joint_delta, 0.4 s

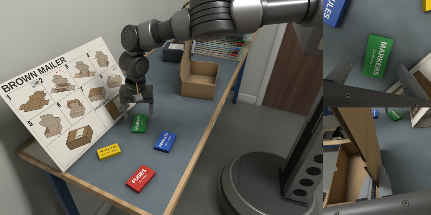R joints 79 28 -98 88 -31 24 59, 548 -10 136, -9 82 -57, 99 11 0, 7. L joints 89 29 -122 51 -63 19 44, 638 407 45, 0 0 -100, 96 30 0, 82. Torso joints 812. Base. Camera 339 984 566, 27 -75 -60, -94 -33 -1

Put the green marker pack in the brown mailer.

R500500500500500499500493 L462482499456523504497486 B500500500
